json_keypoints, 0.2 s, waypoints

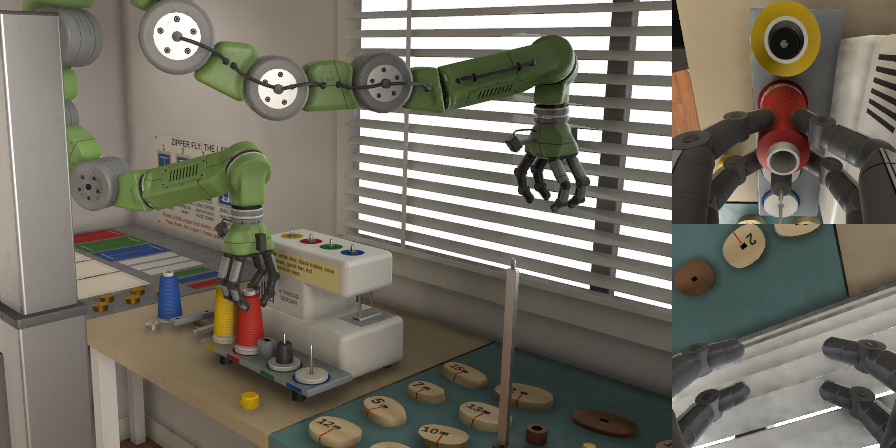R 643 -528 332, 11 0 -99, 33 94 4, 54, tips 18 -35 135, 18 35 134, -18 35 134, -18 -35 135. L 264 -130 139, 0 0 -100, 100 -1 0, 11, tips 19 12 145, 18 -15 145, -18 -20 146, -18 19 147. Base. Camera -597 -1277 606, 67 71 -22, 73 -69 1
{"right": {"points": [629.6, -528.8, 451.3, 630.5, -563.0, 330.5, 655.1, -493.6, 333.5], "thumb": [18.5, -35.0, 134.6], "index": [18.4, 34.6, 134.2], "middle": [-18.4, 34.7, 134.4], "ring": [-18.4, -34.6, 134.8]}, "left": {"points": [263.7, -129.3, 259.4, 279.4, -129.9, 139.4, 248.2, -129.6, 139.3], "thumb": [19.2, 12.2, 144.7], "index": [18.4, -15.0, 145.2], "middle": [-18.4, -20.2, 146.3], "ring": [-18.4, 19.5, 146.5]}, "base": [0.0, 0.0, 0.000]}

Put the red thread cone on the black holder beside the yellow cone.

{"right": {"points": [630.2, -528.8, 451.0, 630.7, -562.9, 330.2, 655.5, -493.7, 333.1], "index": [18.4, 35.1, 134.9], "middle": [-18.4, 35.4, 134.4], "ring": [-18.4, -34.4, 134.8]}, "left": {"points": [264.2, -130.4, 260.8, 279.8, -131.0, 140.8, 249.5, -130.7, 140.7], "thumb": [18.2, 20.2, 144.7], "index": [18.4, -18.0, 144.2], "middle": [-18.4, -18.2, 144.3], "ring": [-18.4, 17.5, 144.5]}, "base": [-0.1, -0.1, 0.001]}
